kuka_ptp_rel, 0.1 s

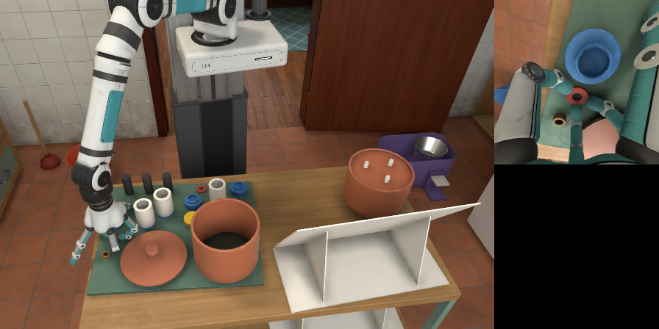R joints 42 65 81 0 34 -87, 503 -397 8, 0 0 -100, 70 71 0, 27, tips 0 -21 131, 109 -36 132, 13 18 131, -13 17 131, -109 -35 133. Torso joints 855. Base. Camera 1264 -246 922, -71 21 -67, 28 96 1

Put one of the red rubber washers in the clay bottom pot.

PTP_REL {A1 0.01, A2 -0.41, A3 0.29, A4 0.00, A5 0.11, A6 -0.01}
GRIP(23.1)
SET_index({index_x -2.1, index_y 0.5, index_z 1.7})
SET_little({little_x 2.5, little_y 0.8, little_z 2.0})
